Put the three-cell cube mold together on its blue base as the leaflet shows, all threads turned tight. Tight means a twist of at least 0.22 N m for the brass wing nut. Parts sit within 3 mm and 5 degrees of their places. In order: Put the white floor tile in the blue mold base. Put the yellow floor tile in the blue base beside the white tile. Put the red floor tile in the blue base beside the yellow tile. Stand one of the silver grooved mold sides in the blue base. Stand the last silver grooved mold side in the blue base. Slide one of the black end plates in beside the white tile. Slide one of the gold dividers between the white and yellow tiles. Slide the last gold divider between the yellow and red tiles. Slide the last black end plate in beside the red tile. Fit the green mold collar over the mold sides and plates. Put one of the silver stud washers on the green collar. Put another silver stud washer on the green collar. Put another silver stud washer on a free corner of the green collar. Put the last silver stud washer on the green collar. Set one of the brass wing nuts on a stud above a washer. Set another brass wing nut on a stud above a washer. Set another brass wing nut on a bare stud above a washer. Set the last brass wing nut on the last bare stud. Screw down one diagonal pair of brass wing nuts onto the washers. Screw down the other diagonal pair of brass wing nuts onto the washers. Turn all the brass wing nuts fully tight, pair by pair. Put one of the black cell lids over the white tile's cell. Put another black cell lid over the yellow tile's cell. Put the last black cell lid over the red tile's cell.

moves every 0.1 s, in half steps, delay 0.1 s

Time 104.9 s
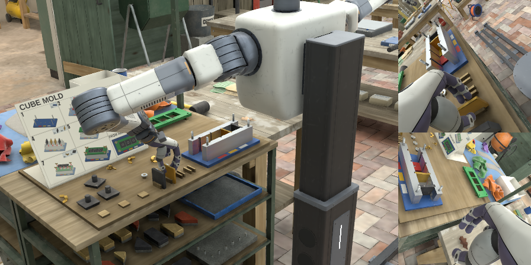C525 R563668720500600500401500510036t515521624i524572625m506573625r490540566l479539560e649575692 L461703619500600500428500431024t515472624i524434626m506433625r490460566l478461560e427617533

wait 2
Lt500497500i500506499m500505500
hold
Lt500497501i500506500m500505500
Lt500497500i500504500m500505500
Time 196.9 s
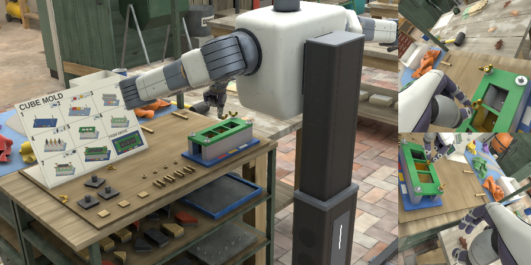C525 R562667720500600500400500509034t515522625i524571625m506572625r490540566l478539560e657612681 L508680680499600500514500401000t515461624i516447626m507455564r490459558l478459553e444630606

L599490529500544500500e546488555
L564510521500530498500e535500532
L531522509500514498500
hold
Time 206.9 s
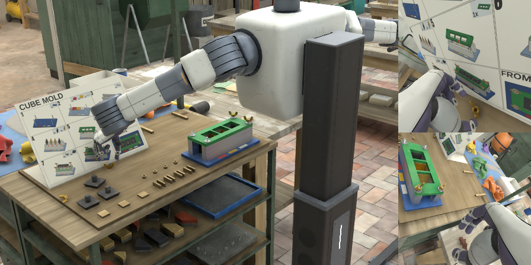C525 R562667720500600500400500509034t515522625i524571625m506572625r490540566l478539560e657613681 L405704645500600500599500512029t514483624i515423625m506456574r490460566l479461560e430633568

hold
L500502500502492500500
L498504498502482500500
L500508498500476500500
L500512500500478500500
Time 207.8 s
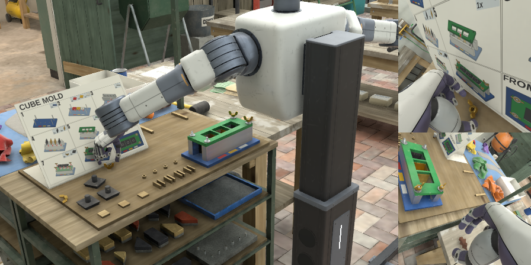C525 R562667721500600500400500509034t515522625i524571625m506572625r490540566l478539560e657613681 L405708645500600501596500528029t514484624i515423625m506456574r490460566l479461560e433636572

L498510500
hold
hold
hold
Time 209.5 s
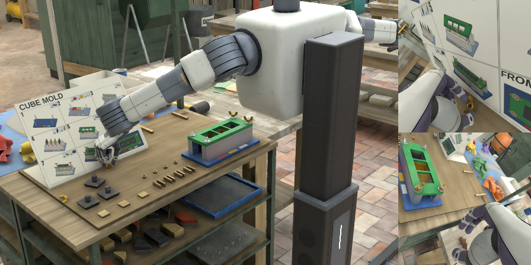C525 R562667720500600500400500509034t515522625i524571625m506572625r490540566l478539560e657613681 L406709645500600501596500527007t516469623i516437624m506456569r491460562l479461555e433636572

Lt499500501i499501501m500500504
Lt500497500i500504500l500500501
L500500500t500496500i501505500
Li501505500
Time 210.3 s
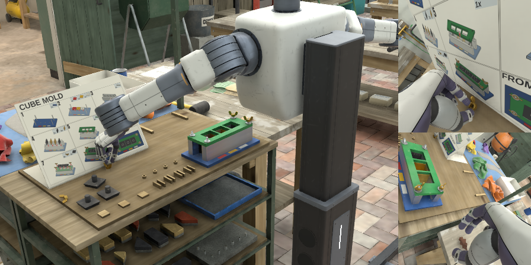C525 R562667720500600500400500509034t515522625i524571625m506572625r490540566l478539560e657613681 L406707645500600501596500527000t515464624i516444626m506457574r491460566l479461559e432635572

Lt500497500i501505499
L500494500500498500500t500508500i499492500
L500482500500494500500i498487500
L502474498500482500500
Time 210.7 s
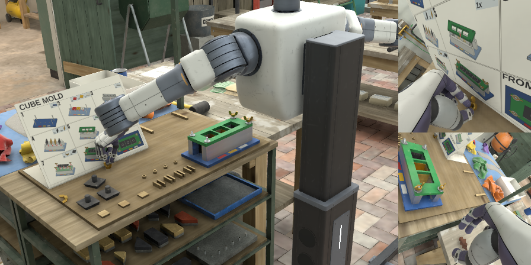C525 R562667720500600500400500509034t515522625i524571625m506572625r490540566l478539560e657613681 L406706645500600501596500527001t515466624i516444625m506457574r491460566l479461559e432635572

L502482496500464500500
L505496494500448500500i500498500
L505504492498440500500
L507506495498444500500
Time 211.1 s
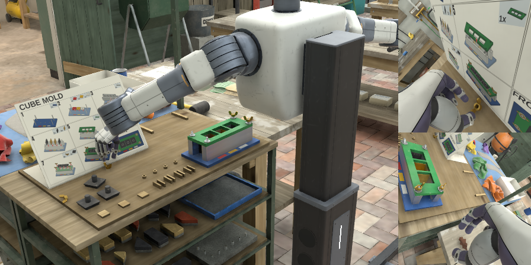C525 R562667720500600500400500509034t515522625i524571625m506572625r490540566l478539560e657613681 L406704644500600501585500552010t515471624i515435626m506456574r491460566l479461559e433636575

L504504496498458500500e514506534
L502502496500472500500
hold
L500500498500496500500
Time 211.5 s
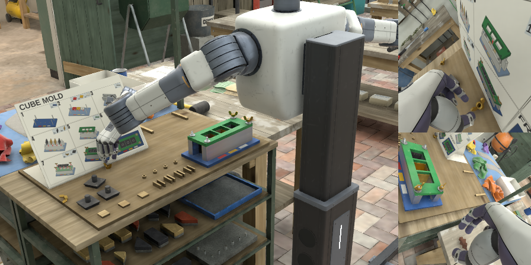C525 R562667720500600500400500509034t515522625i524571625m506572625r490540566l478539560e657612681 L407704644500600500568500573010t515471624i515435626m506456574r491460566l479461559e436638582

hold
hold
L500508500
L500518500500502500500
L500524500
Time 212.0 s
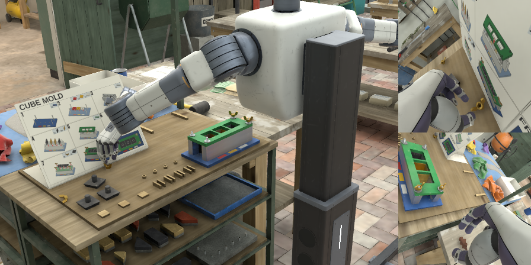C525 R562667720500600500400500509034t515522625i524571625m506572625r490540566l478539560e657612681 L407705643500600500568500573010t515471624i515435626m506456574r491460566l479461559e437638582

L500522500
L500518500
L500516500
L500510500
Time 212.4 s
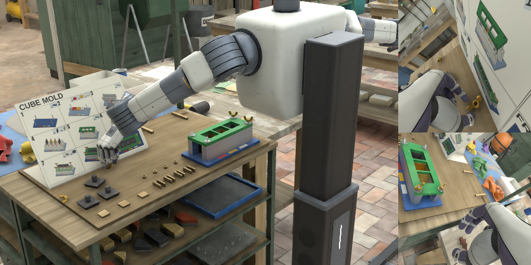C525 R562667720500600500400500509034t515522625i524571625m506572625r490540566l478539560e657612681 L407709643500600500568500573010t515471624i515435626m506456574r491460566l479461559e438640583

hold
hold
Lt499496500i500505500
hold
Lt500496500i500506500
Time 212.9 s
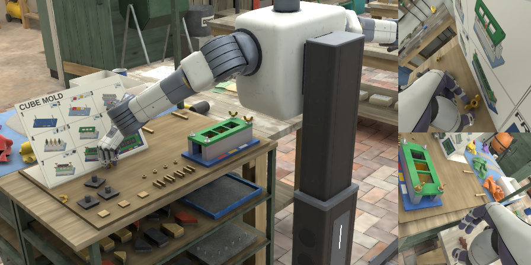C525 R562667720500600500400500509034t515522625i524571625m506572625r490540566l478539560e657612681 L407710643500600500568500573007t515469624i515438626m506456574r491460566l479461559e438640583

Lt500496500i500506500
Li501506500
Lt500497501i501506500
Lt500496500i501506499
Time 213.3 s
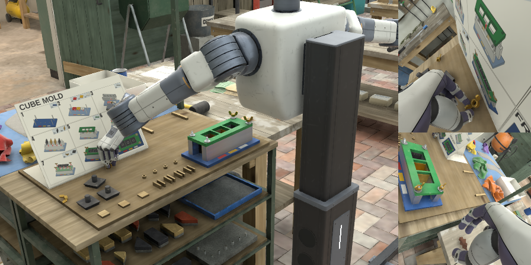C525 R562667720500600500400500509034t515522625i524571625m506572625r490540566l478539560e657612681 L407710643500600500568500573000t515465624i516445626m506456574r491460566l479461559e438640583

Lt500495500
Lt500497500i500502500
Lt501495498i501505498m500500499r499500499l500500499
Lt501493497i501509497m500500497r500500497l500500497
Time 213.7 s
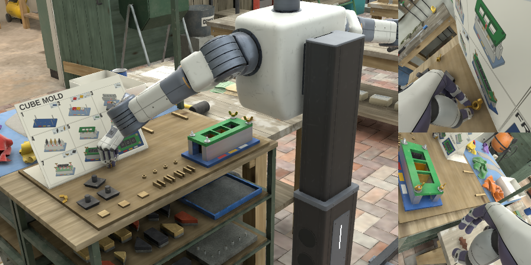C525 R562667720500600500400500509034t515522625i524571625m506572625r490540566l478539560e657612681 L407710643500600500568500573000t514463625i516447626m506456574r491460566l479461559e438640583

Lr500500497l501500497
L500498500t501492498m500500497r500500497
L508482503500506500500m500500497r500500497l501499498
L519464506500516500500m500500497r500500497l500500498
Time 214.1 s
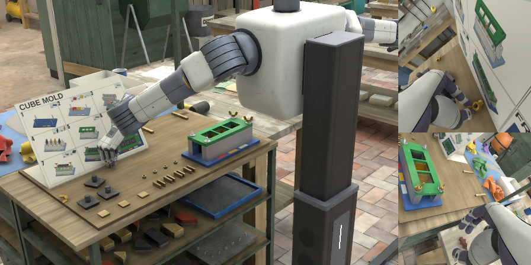C525 R562667720500600500400500509034t515522625i524571625m506572625r490540566l478539560e657612681 L407710643500600500569500573000t514463624i517449625m506456571r490460562l479461556e438640583

L545456513500538500500m500500497r500500497l500500498e481484472
L572458518500560500500m500500497r500499498l500499498e478482465
L590460522500574500500
L594460524500578498500m500499497r499499499l500499499
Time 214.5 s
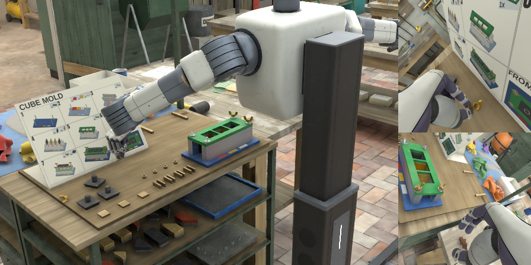C525 R562667720500600500400500509034t515522625i524571625m506572625r490540566l478539560e657612681 L418702646500600500587500549000t514462624i517448626m506456567r491460559l479460554e435638578

L596460527500580498500
L594460526500578498500t502492498r500499499l500499499e485478486
L592462524500576500500e485474492
L594460524500578500500e486474496
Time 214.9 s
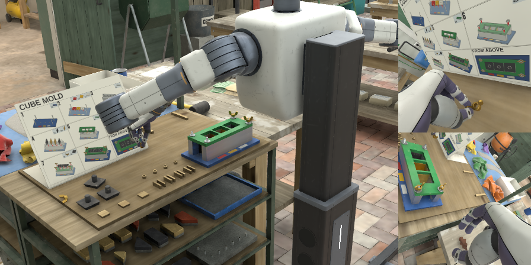C525 R562667720500600500400500509034t515522625i524571625m506572625r490540566l478539560e657613681 L437693651500600500600500496000t515462625i517448626m506455564r490459558l478459553e432634574

L594462524500578498500e488478497
L596460527500578498500e488476501
L594460524500578498500e489474507
L592460524500578498500e491474511
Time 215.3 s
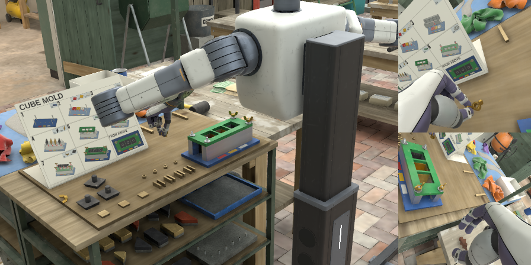C525 R562667720500600500400500509034t515522625i524571625m506572625r490540566l478539560e657612681 L456686656500600500584500445000t515462625i517448626m506455564r490458558l478459552e430629574

L590460524500576498500e492474515
L588466524500572498500e494474519
L565488517500552498500
L537512510500530498500
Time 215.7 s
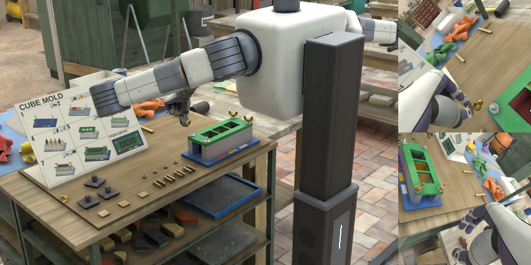C525 R562667720500600500400500509034t515522625i524571625m506572625r490540566l478539560e657613681 L474678661500600500546499411000t515462625i517448626m506455564r490458558l478459552e428624577

L514518504500512498500
hold
hold
L500500500500500500500
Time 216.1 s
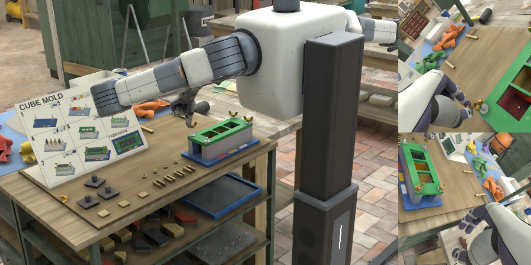C525 R562667720500600500400500509034t515522625i524571625m506572625r490540566l478539560e657613681 L477681662501600499538499407000t515462625i517448626m506455564r490458558l478459552e428625578

hold
L500502502504500498500
L498502502511502495500
L496506500511502493500
L496508500
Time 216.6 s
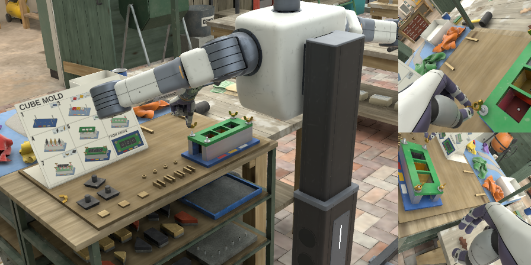C525 R562667721500600500400500509034t515522625i524571625m506572625r490540566l478539560e657613681 L477681662503600504537502407000t515462625i517448626m506455564r490458558l478459552e428625576

L500510500
L500512500
L500512500
L500512500
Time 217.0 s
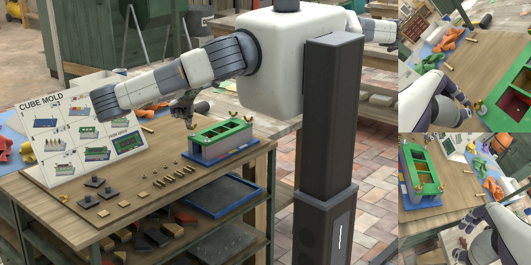C525 R562667721500600500400500509034t515522625i524571625m506572625r490540566l478539560e657613681 L476683662504600505537503407000t515462625i517448626m506455564r490458558l478459552e428627574

L500510500502500500500
L500510500
L500512500
L500512500
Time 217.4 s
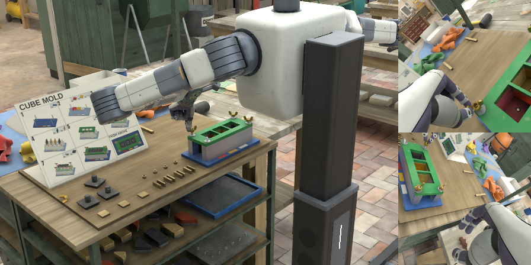C525 R562667720500600500400500509034t515522625i524571625m506572625r490540566l478539560e657613681 L476685662504600506537504407000t515462625i517448626m506455564r490458558l478459552e429628573

L500510500
hold
hold
hold
Lt501496499i500504499
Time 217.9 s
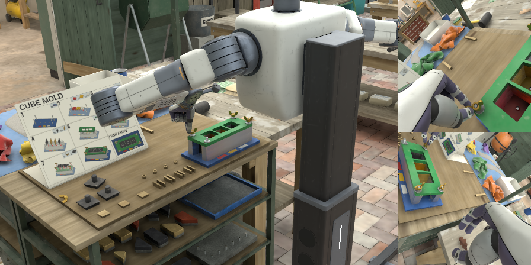C525 R562667720500600500400500509034t515522625i524571625m506572625r490540566l478539560e657613681 L476687662504600506537504407000t515462625i517448626m506455564r490458558l478459552e429629573

Lt500501500i500501500
Lt500502500i500498500
Lt500504500i499496500
Lt500510499i498485500m500501502r500500502l500500502
Li498480500m500501505r500500503l500502503
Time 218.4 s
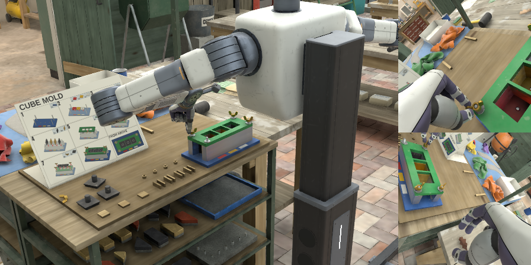C525 R562667721500600500400500509034t515522625i524571625m506572625r490540566l478539560e657613681 L476687662504600506537504407000t514466625i516447626m506455564r490458558l478459552e429629573

Lt501505500i499488498m500501507r500500504l500501502
Lt501500500i500498499r499500504l501502503
Lm500500505l501502503
Li500503500m500500502r500500502
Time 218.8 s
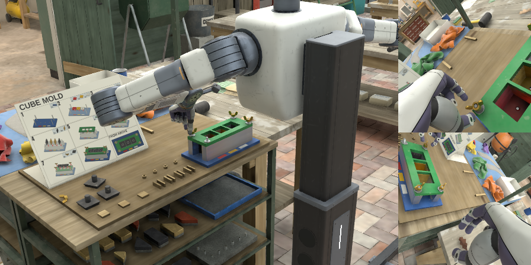C525 R562667720500600500400500509034t515522625i524571625m506572625r490540566l478539560e657613681 L476687662504600506537504407012t515472624i515433625m507457571r490459563l479461556e429629573

Lm500500502r500500502l500500502
hold
L494492495r500501501
L485480490500504500500r500501501l500500501
L459482473498510502500e479462457
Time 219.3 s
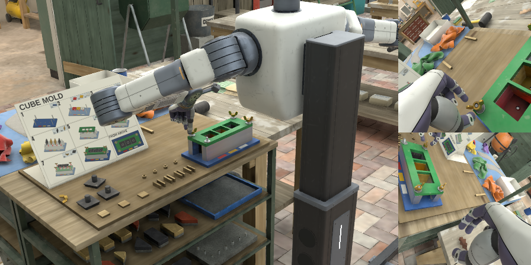C525 R562667720500600500400500509034t515522625i524571625m506572625r490540566l478539560e657613681 L476686662504600506537504407011t515471624i515435625m507457574r490459565l479461559e429629573

L423498447498518502500e471448412
L395516428498524500500e477442385
L382522419498528500500e486442374
L382522419498530500500e494438387
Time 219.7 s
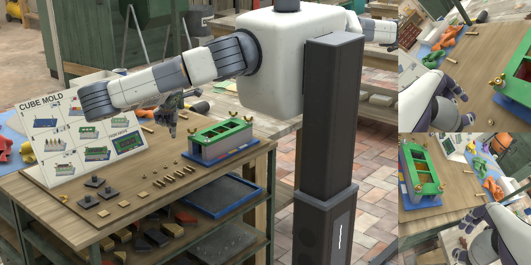C525 R562667721500600500400500509034t515522625i524571625m506572625r490540566l478539560e657613681 L460686651504600504524502403010t515471624i515435625m507457574r490460566l478461559e424620558

L386522421500528502500e500436407
L391522428500526502500e504444430
L406518437498524502500e503450456
L416516442498522502500e501454474
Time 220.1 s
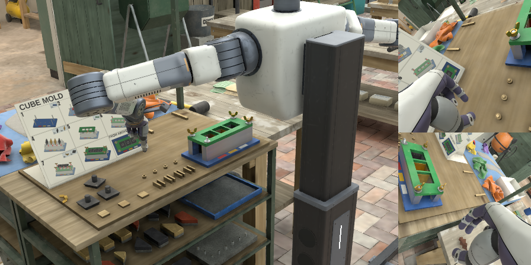C525 R562667720500600500400500509034t515522625i524571625m506572625r490540566l478539560e657612681 L438691635504600502505502400010t515471624i515435625m507457574r490460566l478461559e424608539

L421514447500520502500e502466478
L421516449500518502500e509498469
L425516449498518502500e514522465
L418518441498522500500e516536468
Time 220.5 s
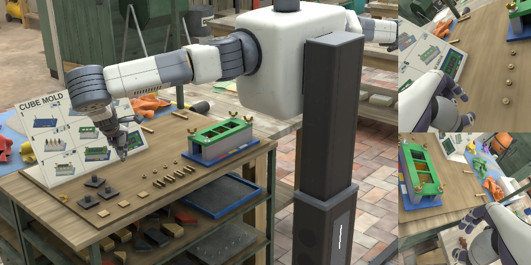C525 R562667721500600500400500509034t515522625i524571625m506572625r490540566l478539560e657612681 L421694625502600501493501400010t515471624i515435625m507457574r490460566l478461559e425602533

L403518431500526500500
L388522423500528502500
L384522423500530504500
L388522423500530504500
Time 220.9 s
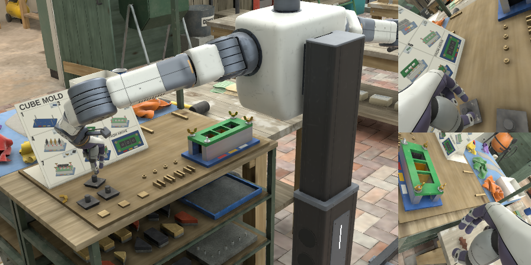C525 R562667720500600500400500509034t515522625i524571625m506572625r490540566l478539560e657613681 L401698611502600500476500403010t515471624i515435625m507457574r490460566l478461559e427608528

L388522423500530502500
L399520430500526502500e489532559
L421516447500520502500
L451510468
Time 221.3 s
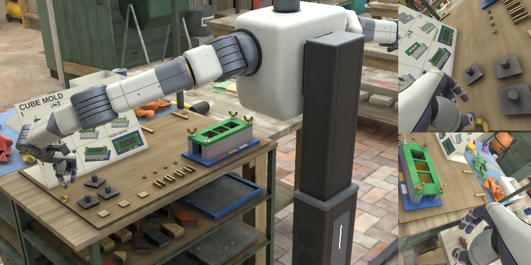C525 R562667720500600500400500510034t515522625i524571625m506572625r490540566l478539560e657613681 L380702596501600500458501409010t515471624i515435625m507457574r490460566l478461559e426615536

L479504486498504502500
hold
hold
hold
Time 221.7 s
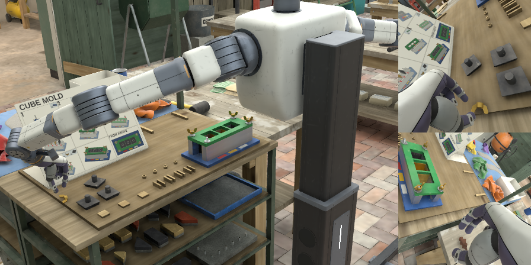C525 R562667720500600500400500509034t515522625i524571625m506572625r490540566l478539560e657613681 L376703594500600500455500411010t515471624i515435625m507457574r490460566l478461559e425617541

L503510490
L508518481
L508524479
L506522485
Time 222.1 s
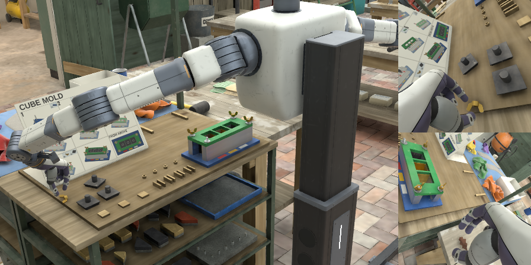C525 R562667721500600500400500509034t515522625i524571625m506572625r490540566l478539560e657613681 L377705591500600499455500411010t515471624i515435625m507457574r490460566l478461559e426618540

L503522492
L502518498
L500510502
L500508500500502502500
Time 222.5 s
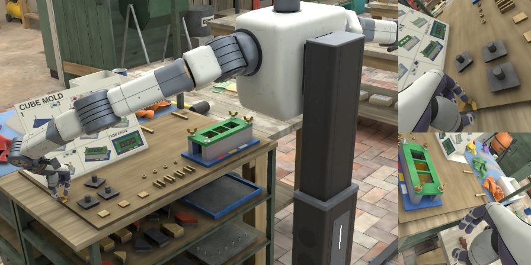C525 R562667720500600500400500509034t515522625i524571625m506572625r490540566l478539560e657613681 L378708590500600500455500411010t515471624i515436625m507457574r490460566l478461559e426620540

L502508502
L506508503500500500500
L509508505i499498501
L511508507
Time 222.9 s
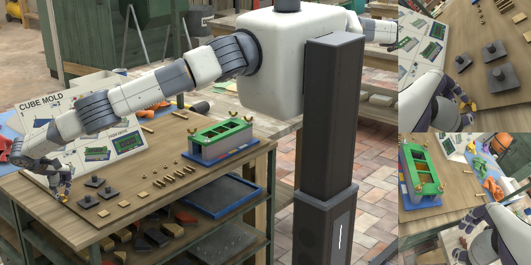C525 R562667720500600500400500509034t515522625i524571625m506572625r490540566l478539560e657613681 L379708591500600501455500411009t515471624i515437625m507457574r490460566l478461559e427620540

L509510507i499497501
L509510505
L508506505
L506498503
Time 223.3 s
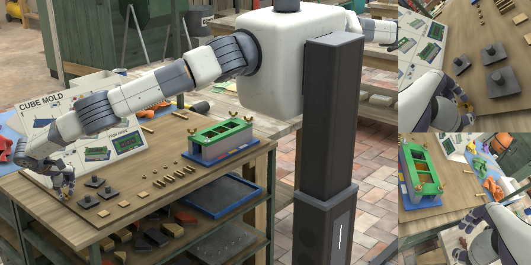C525 R562667720500600500400500509034t515522625i524571625m506572625r490540566l478539560e657613681 L381710592500600500455500411011t515472624i515434626m507457574r490460566l478461559e427620539

L504482504500502500500
L501466506500508500500i500501500
L498468518500534500500e488490537
L495484528500558500500
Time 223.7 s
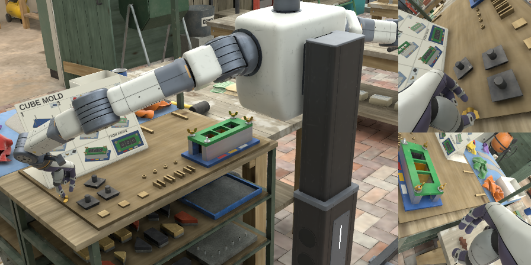C525 R562667720500600500400500509034t515522625i524571625m506572625r490540566l478539560e657613681 L381706593500600500451500413011t515471624i515434626m507457574r490460566l478461559e427618537

L494496534500560500500
L497500526498546500500
L499500512498526500500
hold
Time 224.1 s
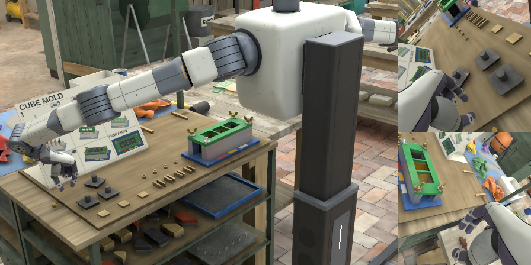C525 R562668721500600500400500509034t515522625i524571625m506572625r490540566l478539560e657613681 L381704598499600500423500436011t515471624i515435626m507457574r490460566l478461559e425621554

hold
L500500500
hold
hold
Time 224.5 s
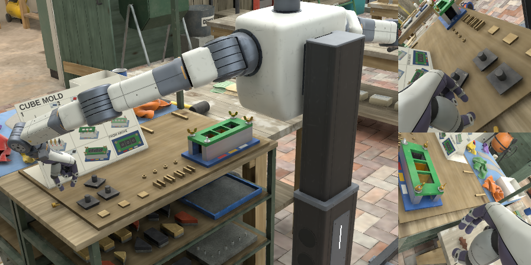C525 R562667720500600500400500509034t515522625i524571625m506572625r490540566l478539560e657613681 L381704598499600500422500438011t515471624i515435626m507457574r490460566l478461559e425621557

hold
hold
hold
L500500502
